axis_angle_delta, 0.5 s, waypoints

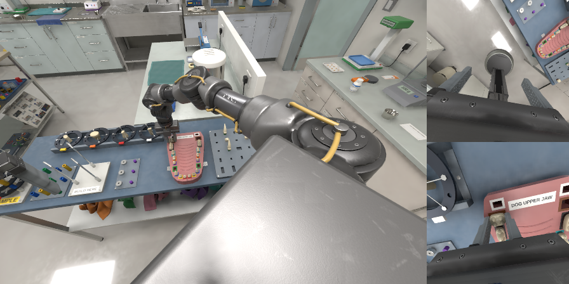R 642 -298 47, 0 0 -100, -62 -79 0, 31. L 370 113 463, 0 0 -100, 0 -100 0, 110. Base. Head -47 52. Camera 102 -55 718, 43 -45 -78, -73 -69 0

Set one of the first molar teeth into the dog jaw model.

right position: 0.0 0.0 0.1; gripper: 4.2
left position: 0.0 0.0 0.0
base: 0.0 0.0 0.0
